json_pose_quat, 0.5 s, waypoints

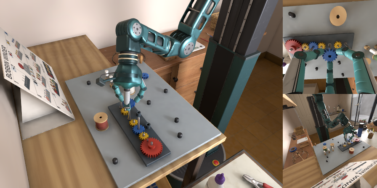R 525 93 1038, 0 -1 -100, -55 -83 1, 39, tips 0 -27 151, 24 14 152, -24 14 152. Base. Camera 761 565 1537, -39 -64 -66, -86 51 1
{"arm": {"position": [0.525, 0.093, 1.038], "rotation": [0.003, 0.958, -0.288, -0.001], "gripper": 0.039, "thumb": [0.000, -0.027, 0.151], "index": [0.024, 0.014, 0.152], "middle": [-0.024, 0.014, 0.152]}, "base": [0.000, 0.000, 0.000]}

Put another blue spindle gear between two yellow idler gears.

{"arm": {"position": [0.525, 0.093, 0.984], "gripper": 0.024, "thumb": [0.000, -0.021, 0.149], "index": [0.015, 0.009, 0.148], "middle": [-0.015, 0.009, 0.149]}}
